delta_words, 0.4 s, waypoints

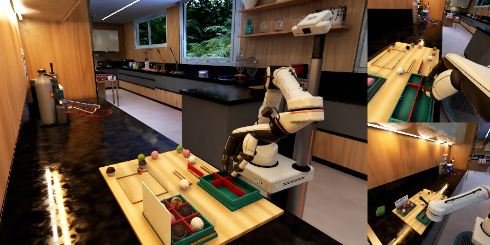R 149 359 701, -43 88 -18, -42 -2 91, 3, tips 21 49 176, 23 84 178, 9 62 106, -14 57 94, -30 56 84. Camera 425, 0 27 96, 100 0 0

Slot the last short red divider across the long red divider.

R left 37 up 22 away 30 ccw 25 tipleft 1 close 1t500500500i500500500m500500499r500500499l500500500
